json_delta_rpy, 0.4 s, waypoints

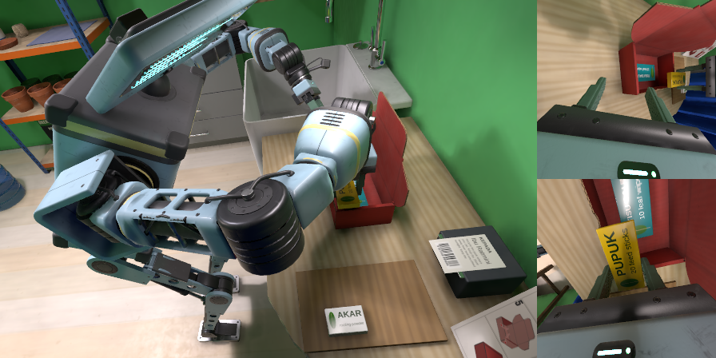R 542 -136 910, 0 0 -100, 100 -2 0, 49. L 535 133 938, 43 -57 -70, -29 -82 49, 70. Base. Camera 415 -632 1460, -7 72 -69, 99 -3 -14

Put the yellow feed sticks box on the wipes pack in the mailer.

{"right": {"position": {"x": 32.3, "y": 65.4, "z": -14.2}, "rotation": {"roll": 0.3, "pitch": 0.2, "yaw": 0.1}, "grip": 0.43}, "left": {"position": {"x": 0.1, "y": -0.1, "z": 0.3}, "rotation": {"roll": 0.2, "pitch": 0.1, "yaw": 0.1}}, "base": {"forward": -0.7, "left": 0.0, "turn_left": 0.0}}
